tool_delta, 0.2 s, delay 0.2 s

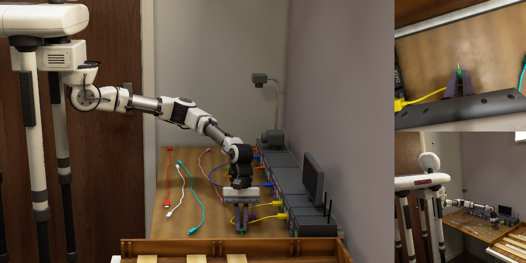R 141 711 1379, 1 94 -35, -100 0 -2, 11. Base. Camera 728, 0 28 96, 100 -1 0

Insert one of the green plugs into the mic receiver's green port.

R532498468508500479489 B500500500
